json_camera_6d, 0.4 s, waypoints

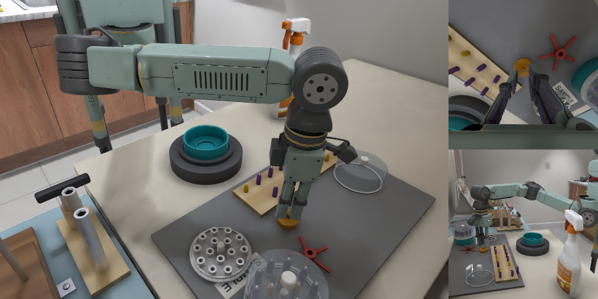R 118 101 534, -3 80 60, -8 60 -80, 21. Base. Camera 456, 2 -80 -60
{"arm": {"position": [0.118, 0.101, 0.534], "rotation": [0.996, 0.071, -0.045, -0.079, 0.595, -0.800], "gripper": 0.021}, "base": [0.000, 0.000, 0.000]}

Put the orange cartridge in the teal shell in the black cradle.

{"arm": {"position": [0.119, 0.112, 0.542], "rotation": [0.996, 0.066, -0.053, -0.082, 0.590, -0.803], "gripper": 0.021}, "base": [0.000, 0.000, 0.000]}
